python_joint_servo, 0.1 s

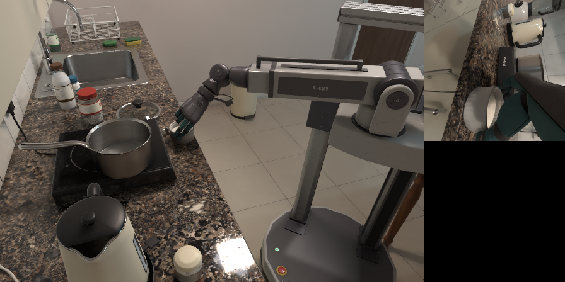R joints 80 86 51 45 -59 -117, 270 -607 39, 11 -58 -81, 99 17 1, 82, tips 15 0 123, 24 98 121, 6 96 123, -9 30 75, -17 31 66. Torso joints 655. Camera 1042 -100 654, -72 -36 -59, -45 89 0
arm.servo_j([1.395, 1.501, 0.051, 0.784, -1.027, -2.039])
arm.gripper.move(0.082)
arm.move_thumb(0.015, 0.000, 0.123)
arm.move_index(0.024, 0.098, 0.121)
arm.move_middle(0.006, 0.096, 0.123)
arm.move_ring(-0.009, 0.030, 0.075)
arm.move_little(-0.017, 0.031, 0.066)
torso.move(0.655)

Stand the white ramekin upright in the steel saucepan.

arm.servo_j([1.394, 1.529, 0.051, 0.773, -1.046, -2.016])
arm.gripper.move(0.066)
arm.move_thumb(0.018, 0.045, 0.116)
arm.move_index(0.022, 0.076, 0.124)
arm.move_middle(0.006, 0.072, 0.121)
arm.move_ring(-0.009, 0.030, 0.071)
arm.move_little(-0.016, 0.031, 0.062)
